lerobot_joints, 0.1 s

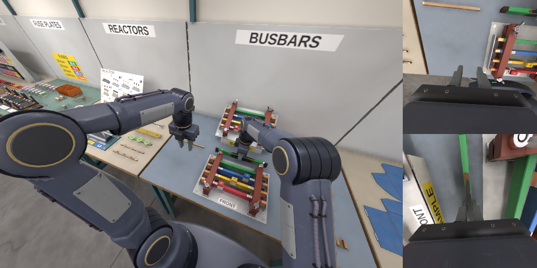R joints -39 57 -25 70 3 64 112, 540 8 23, -1 0 -100, -100 1 1, 12. L joints -16 4 -9 103 -20 77 12, 381 244 172, 0 0 -100, -1 -100 0, 33. Torso joints 453. Base. Camera 50 33 617, 67 28 -69, 39 -92 0
{"right_j1.pos": -39.0, "right_j2.pos": 56.8, "right_j3.pos": -24.9, "right_j4.pos": 70.2, "right_j5.pos": 2.6, "right_j6.pos": 64.3, "right_j7.pos": 112.5, "right_grip.pos": 11, "left_j1.pos": -16.5, "left_j2.pos": 3.9, "left_j3.pos": -8.9, "left_j4.pos": 103.1, "left_j5.pos": -19.7, "left_j6.pos": 76.5, "left_j7.pos": 12.1, "left_grip.pos": 30, "t1.pos": 452.9, "forward.pos": 0.0, "left.pos": 0.0, "turn_left.pos": 0.0}

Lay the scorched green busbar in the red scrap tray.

{"right_j1.pos": -39.9, "right_j2.pos": 54.6, "right_j3.pos": -25.3, "right_j4.pos": 68.3, "right_j5.pos": 2.2, "right_j6.pos": 68.3, "right_j7.pos": 112.7, "right_grip.pos": 0, "left_j1.pos": -16.5, "left_j2.pos": 3.8, "left_j3.pos": -8.9, "left_j4.pos": 103.2, "left_j5.pos": -19.7, "left_j6.pos": 76.5, "left_j7.pos": 12.1, "left_grip.pos": 30, "t1.pos": 453.3, "forward.pos": 0.1, "left.pos": 0.0, "turn_left.pos": 0.0}
